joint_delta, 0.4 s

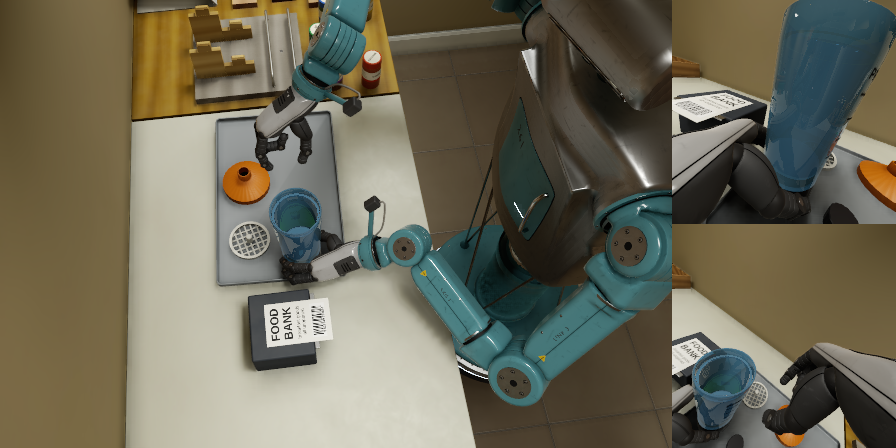R joints 108 32 -88 102 68 -69 75, 563 -51 221, -2 25 -97, 100 9 0, 26, tips 15 19 124, 16 76 126, 6 44 74. L joints 36 22 -56 109 -16 -65 125, 556 33 32, 52 -64 -57, -78 -63 0, 66, tips 15 -7 124, 21 -87 125, 5 -89 126. Torso joints 260. Base. Camera 563 512 1119, -7 -43 -90, -99 15 0

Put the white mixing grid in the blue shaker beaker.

R395544495452453655507489t500506500i500490500m500500500 L499500500496501503502485t505456490i499530495m500515498 T501
